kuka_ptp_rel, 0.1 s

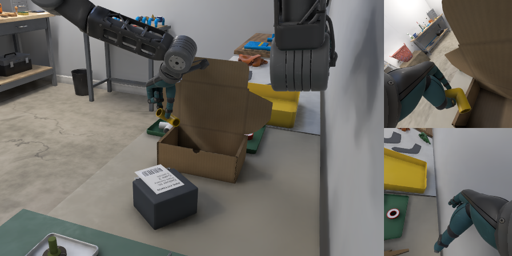R joints 3 8 -36 116 -7 -89 33, 422 -42 1106, -13 1 -99, 99 7 -13, 96, tips 15 -12 123, 21 106 124, 4 106 125, -13 107 122. L joints -47 12 -37 116 -47 -99 136, 73 184 956, 0 1 -100, 6 -100 -1, 15, tips 15 -21 124, 17 -57 125, 6 -45 62, -10 -43 56. Torso joints 648. Base. Camera -412 -654 1330, 53 75 -40, 82 -57 4

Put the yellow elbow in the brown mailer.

R: PTP_REL {A1 0.10, A2 -0.08, A3 -0.01, A4 0.09, A5 0.00, A6 -0.20, A7 -0.02}
L: PTP_REL {A1 2.88, A2 -2.66, A3 -0.86, A4 -2.31, A5 -0.64, A6 -1.36, A7 -0.94}
L: GRIP(0.0)
SET_torso({t1 -1.3})
